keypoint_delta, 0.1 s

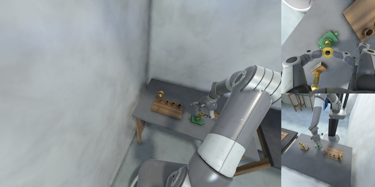R 496 780 513, 0 100 0, -38 0 92, 31, tips 0 -30 158, 30 96 176, 0 25 160, -30 95 177. Base. Camera 906, 0 73 68, 100 0 0

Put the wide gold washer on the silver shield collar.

R499504501496499514507499487t500504499i500500500m500495498r500500500 B500500500
